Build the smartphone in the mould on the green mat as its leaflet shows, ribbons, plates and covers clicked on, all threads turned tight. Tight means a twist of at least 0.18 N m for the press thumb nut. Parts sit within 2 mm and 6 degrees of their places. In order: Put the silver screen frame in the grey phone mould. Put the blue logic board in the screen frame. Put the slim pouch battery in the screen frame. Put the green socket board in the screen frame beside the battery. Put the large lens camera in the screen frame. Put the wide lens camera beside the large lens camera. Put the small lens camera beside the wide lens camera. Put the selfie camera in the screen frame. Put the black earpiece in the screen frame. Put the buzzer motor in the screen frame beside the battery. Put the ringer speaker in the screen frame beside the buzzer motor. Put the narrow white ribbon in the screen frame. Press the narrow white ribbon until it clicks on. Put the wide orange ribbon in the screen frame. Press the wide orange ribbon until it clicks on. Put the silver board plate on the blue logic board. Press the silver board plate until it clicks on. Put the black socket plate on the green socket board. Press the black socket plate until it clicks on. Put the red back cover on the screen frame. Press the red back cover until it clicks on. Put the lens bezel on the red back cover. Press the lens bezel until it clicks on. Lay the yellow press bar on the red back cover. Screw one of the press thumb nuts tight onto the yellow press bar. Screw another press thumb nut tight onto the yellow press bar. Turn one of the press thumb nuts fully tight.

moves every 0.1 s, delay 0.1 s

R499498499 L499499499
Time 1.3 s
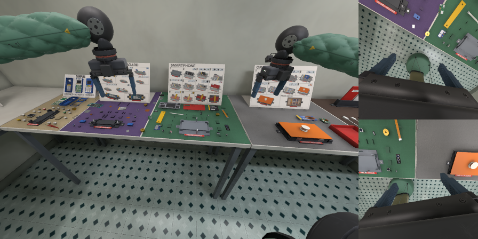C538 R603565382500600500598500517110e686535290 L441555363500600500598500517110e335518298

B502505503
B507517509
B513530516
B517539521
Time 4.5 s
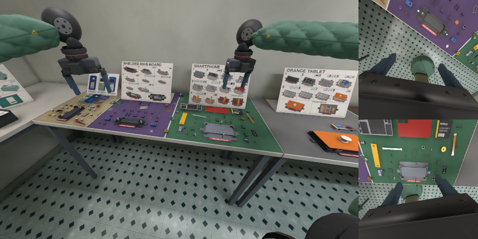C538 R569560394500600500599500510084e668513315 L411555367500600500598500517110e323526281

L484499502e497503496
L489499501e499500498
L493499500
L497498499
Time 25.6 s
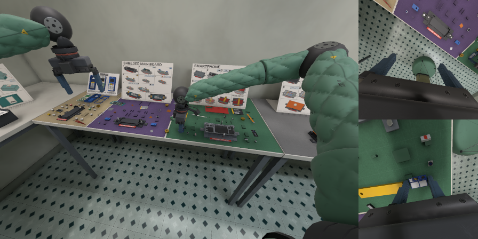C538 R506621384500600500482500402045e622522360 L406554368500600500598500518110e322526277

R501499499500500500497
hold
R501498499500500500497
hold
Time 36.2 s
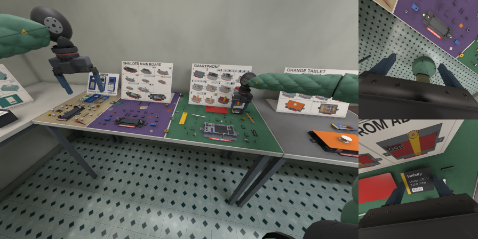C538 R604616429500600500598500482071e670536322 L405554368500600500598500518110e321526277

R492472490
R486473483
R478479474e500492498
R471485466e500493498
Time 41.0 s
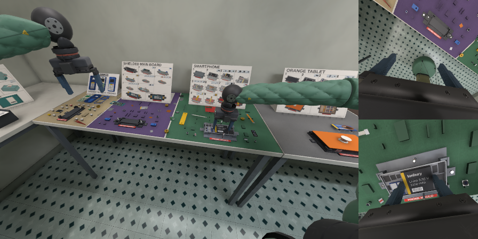C538 R562616379500600502599500483071e672535320 L405555368500600500598500518110e322526278

hold
hold
hold
hold
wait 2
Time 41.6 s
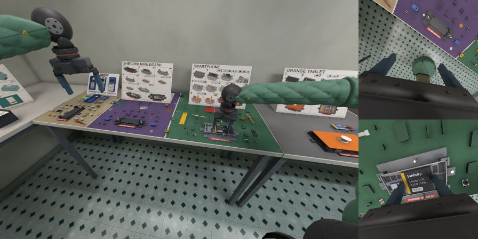C538 R562616379501600502598500482071e671535320 L405555368500600500598500518110e322526278

hold
hold
hold
R500499499500499500500
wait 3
R500498498500500500510
R500498498500500500505
hold
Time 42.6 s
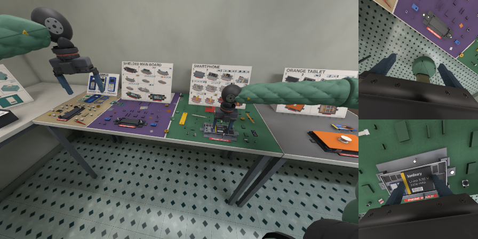C538 R562616379501600502599500483079e671535320 L405555368500600500598500518110e322526278

hold
hold
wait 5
R499496500
R497492501
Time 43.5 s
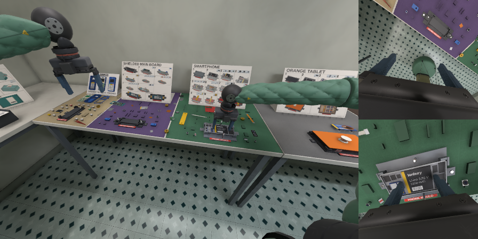C538 R562616379501600502599500483076e671535320 L405555368500600500598500518110e322526278

R490490503500499500500e490491512
R482489507500497500460e483488520
R471489512500495500460e474486530
R462490517500493500460e467486537
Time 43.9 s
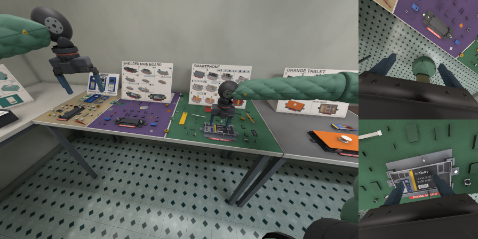C538 R555611383500600502599500487066e665530327 L405554368500600500598500518110e321526278

R453494521500492500469e457486544
R449497523500492500500e451488546
R446498523500491500500e448491545
R447498523500491501500e448494541
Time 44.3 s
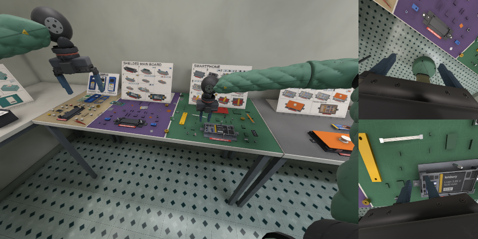C538 R534610393501600501600499500035e647524344 L406555368500600500598500518110e322526277

R446498524500491501500e445498540
R446498524500491500500e445499537
R447499524500491500500e444502534
R447499524500491501500e444504531
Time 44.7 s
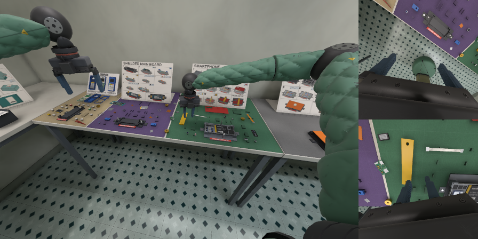C538 R510610403501600500599499513035e624522359 L406554368500600500598500518110e322526277

R454503521500492501500e449507526
R461507518500493500500
R473510513500495500500
R481509509501497501500
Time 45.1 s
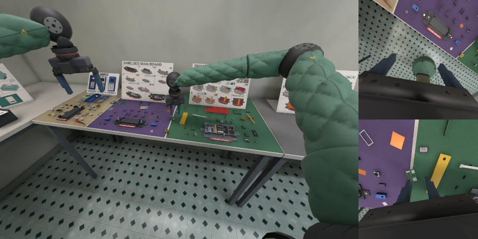C538 R493613411501600499597499523035e607524367 L406555368500600500598500518110e322526277

R491508505501498501500
R498507501
hold
hold
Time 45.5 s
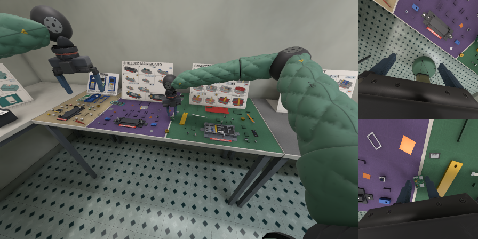C538 R490616413500600500597500525035e605527369 L406554367500600500598500518110e322526277

hold
hold
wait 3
R502499499
hold
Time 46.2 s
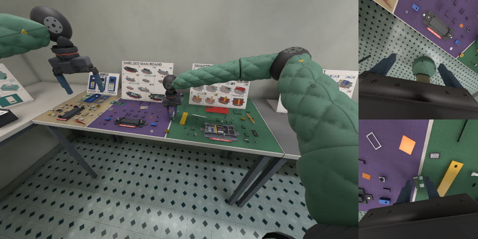C538 R490616413500600500597500525035e605527369 L406554368500600500598500518110e322526277

R502499500
hold
hold
R502500496
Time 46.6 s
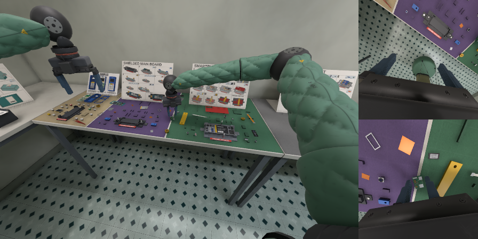C538 R491616413500600500597500525035e605527368 L406554368500600500598500518110e322526277

R502503493
R502505493
R502505494
R501505495
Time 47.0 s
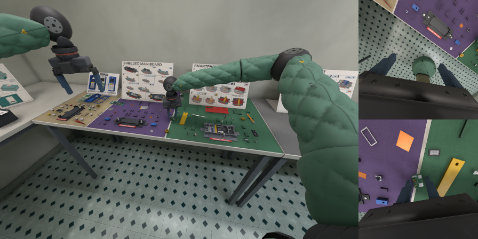C538 R491619411500600500597500525035e606528368 L406554368500600500598500518110e322526277

R501504497
R501503499
hold
R501500499
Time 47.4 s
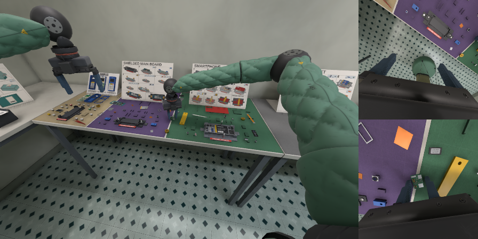C538 R491620410500600500597500525035e606529369 L406554368500600500598500518110e322526277

R501499499500500500497
hold
hold
R500498499500500500497
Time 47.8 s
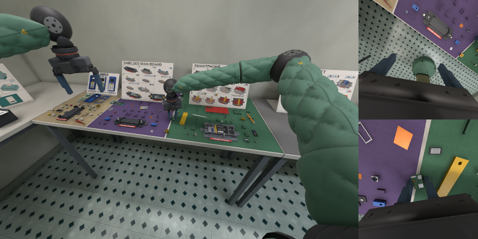C538 R491621410500600500597500525032e606529369 L406554368500600500598500518110e322526277

hold
R501499499500500500497
hold
R501499499500500500497
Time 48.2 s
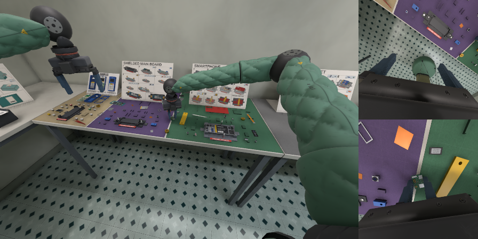C538 R491621410501600500597500525026e606529369 L406554368500600500598500518110e322526277

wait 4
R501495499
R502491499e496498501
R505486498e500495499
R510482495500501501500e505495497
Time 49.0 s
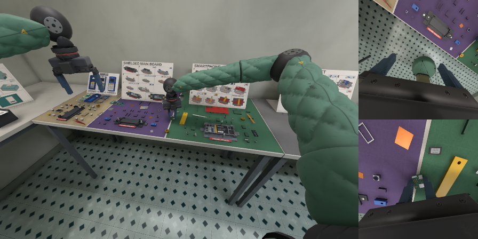C538 R491619410500600500597500525026e606526368 L406555368500600500598500518110e322526277

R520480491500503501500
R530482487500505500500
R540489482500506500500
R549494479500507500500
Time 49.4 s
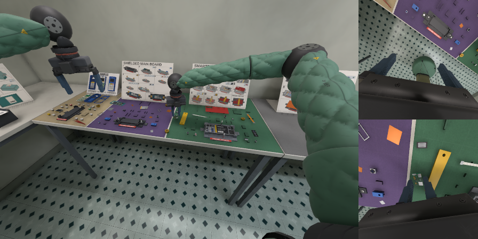C538 R501611406500600500598500520024e619523362 L406554368500600500598500518110e322526277

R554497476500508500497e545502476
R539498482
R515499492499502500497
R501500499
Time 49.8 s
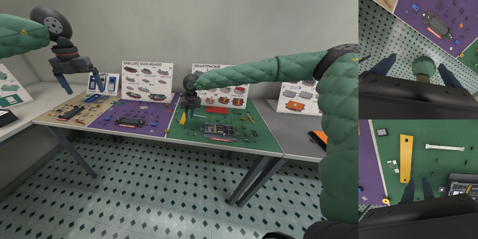C538 R518610398499600501599501512018e633524354 L405554368500600500598500518110e321526277

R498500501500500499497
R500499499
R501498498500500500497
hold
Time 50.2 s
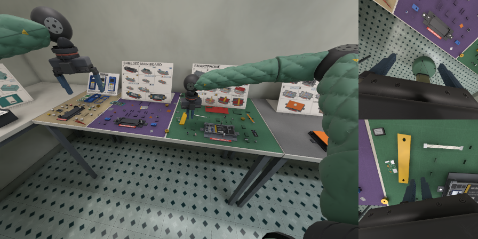C538 R519611398500600500599500511012e633523354 L406555368500600500598500518110e322526277

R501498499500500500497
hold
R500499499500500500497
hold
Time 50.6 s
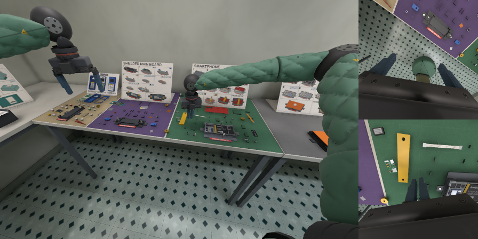C538 R518611398500600500599500511000e633523354 L406554368500600500598500518110e322526277

R501499499500500500540
R501497500500502500540
R499495500500505500540
R496493502500513500540
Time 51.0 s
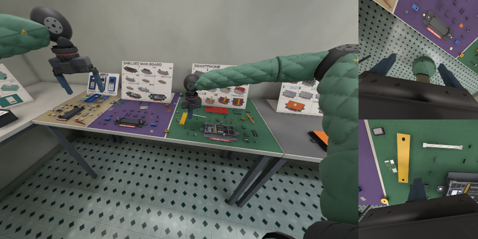C538 R518610398500600500600500509009e633523354 L406554368500600500598500518110e322526277

R492493504500522500528
R488494506500531500500e483495509
R486495507501539500500e480493510
R483496508501546500500e477493511
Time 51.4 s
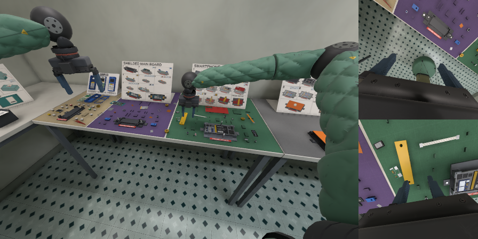C538 R515608400500600500598500479048e629521356 L406554368500600500598500518110e322526277

R482498509500549501500e475495512
R482500509500549501500e474496512
R483501509500548500500e474496512
R486505507500542500500e477499511
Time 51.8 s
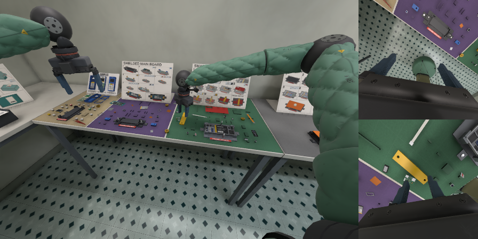C538 R507608404500600500561500421048e620517359 L406554368500600500598500518110e322526277

R488510506501535500500e480502510
R493513504501524500500e484507509
R495514502500516500500e488509508
R498512501500508501500e490509507
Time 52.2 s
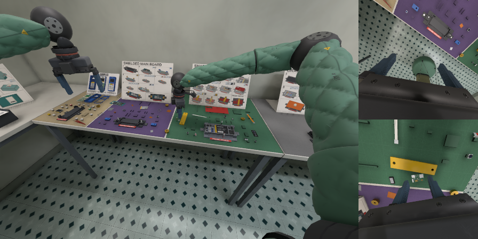C538 R501613407501600500511500401048e613517363 L406555368500600500598500518110e322526277

R500509499
R501503499
hold
hold
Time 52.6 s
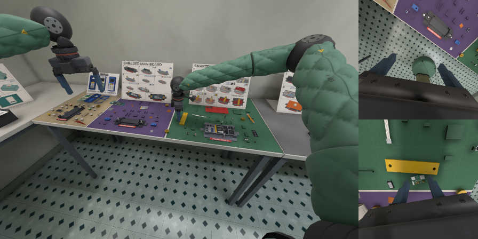C538 R501617407500600500506500400048e612518363 L406555368500600500598500518110e322526277

R501499499
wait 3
R498500499500499500500
R495502499
R494504498500499500500
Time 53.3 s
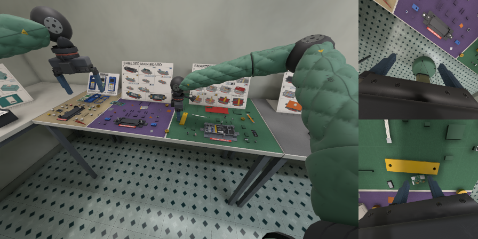C538 R500617407500600500507500400048e611518364 L406555368500600500598500518110e322526277

R495505498
R498505499500499500500
R500505499
R501504499
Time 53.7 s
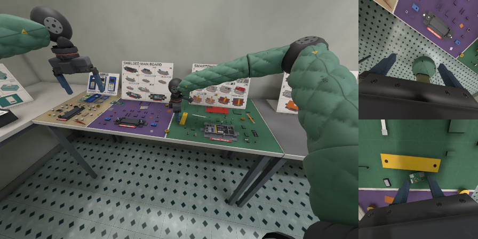C538 R498620407500600500509500400048e609520365 L406555368500600500598500518110e322526277

hold
hold
R501499499501500500497
hold
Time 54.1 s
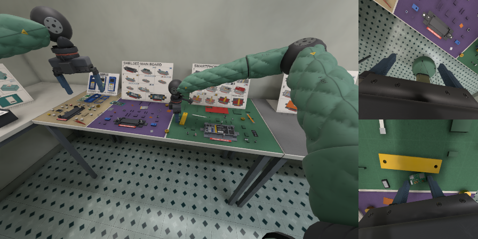C538 R498621407500600500509500400048e609520365 L406555368500600500598500518110e322526277

R501499499500500500500
R501498499500500500497
hold
R501498499500500500497
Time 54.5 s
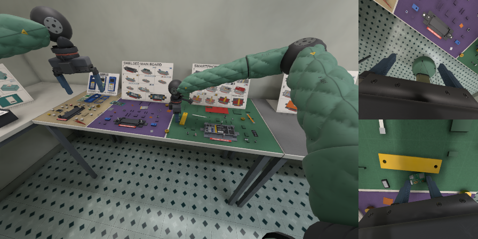C538 R498621407500600500509500400042e609520365 L406555368500600500598500518110e322526277

hold
R501499500500500500497
hold
hold
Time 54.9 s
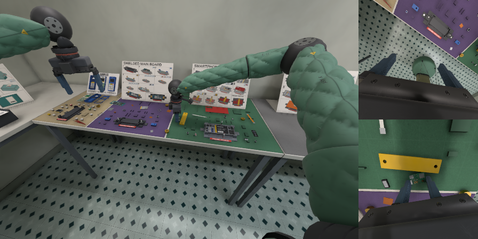C538 R498621407500600500509500400039e609520365 L406555368500600500598500518110e322526277

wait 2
R501495499
R502491498
R506486497
R511482495500501501500
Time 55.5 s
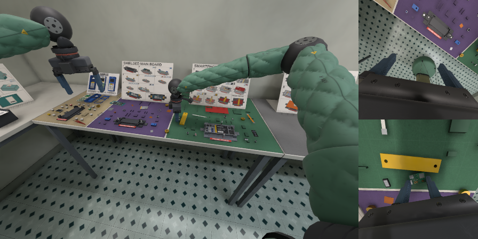C538 R498619407500600500509500400039e610518364 L406555368500600500598500518110e322526277

R521481490500502501500
R532483486500503500500e526493486
R543488481500504500500
R551493477499505500500
